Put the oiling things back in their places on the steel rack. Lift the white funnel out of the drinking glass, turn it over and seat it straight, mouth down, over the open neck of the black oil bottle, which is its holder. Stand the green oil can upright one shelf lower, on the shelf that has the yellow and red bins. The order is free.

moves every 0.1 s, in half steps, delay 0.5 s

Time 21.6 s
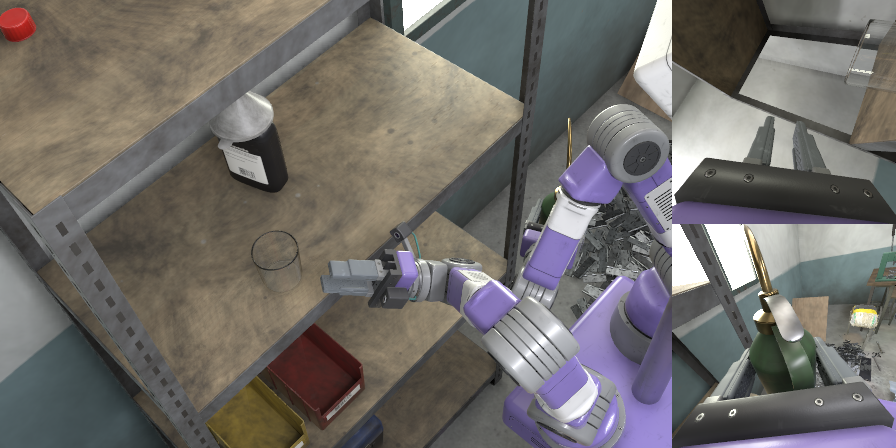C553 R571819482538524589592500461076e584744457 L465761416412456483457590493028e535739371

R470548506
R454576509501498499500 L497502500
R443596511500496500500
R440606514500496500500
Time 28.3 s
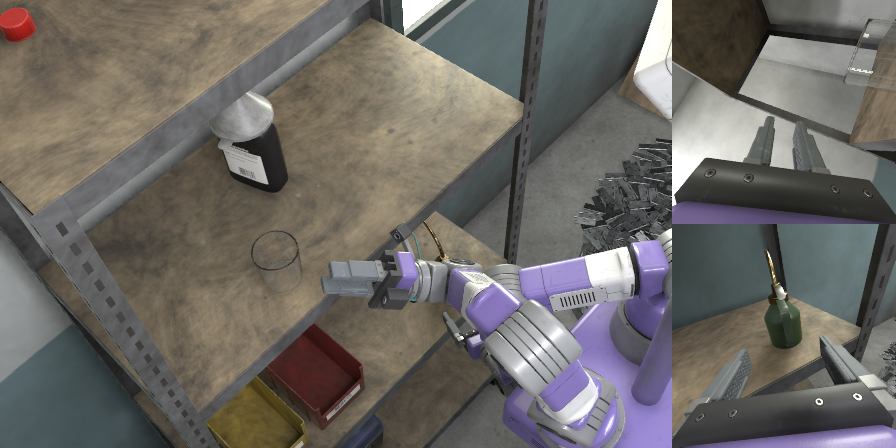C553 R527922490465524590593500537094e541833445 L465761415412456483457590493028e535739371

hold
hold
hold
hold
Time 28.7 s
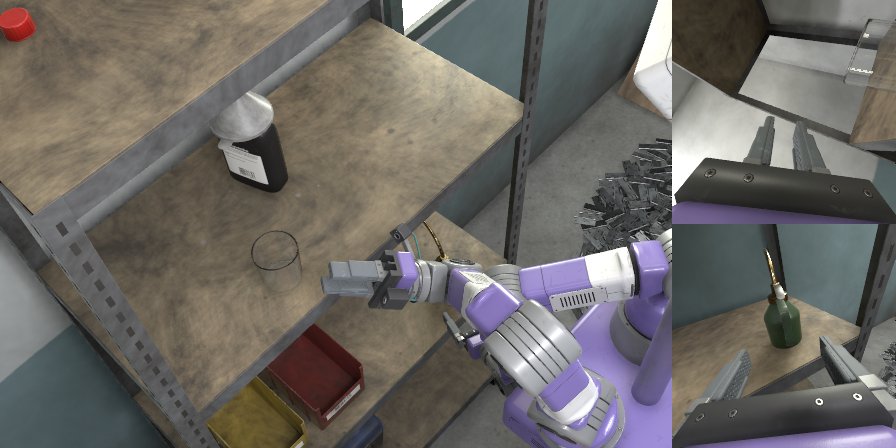C553 R527922490465524590593500537094e541833445 L465761415412456483457590493028e535739371

hold
hold
hold
hold
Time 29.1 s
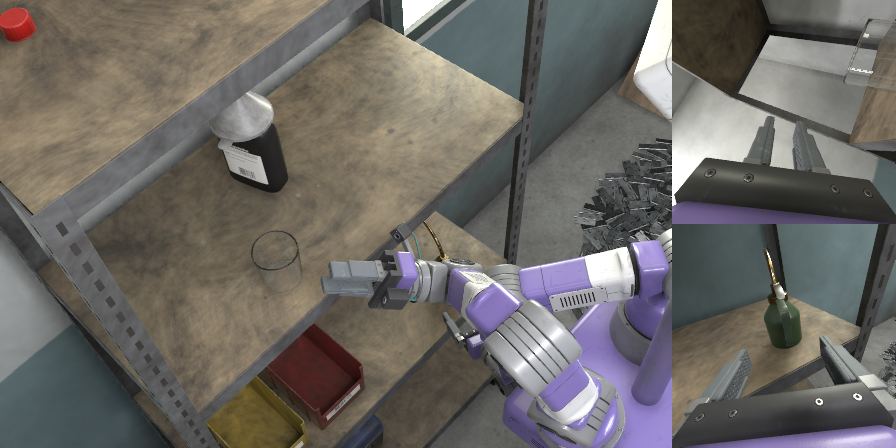C553 R527922490465524590593500537094e541833445 L465761415412456483457590493028e535739371

done
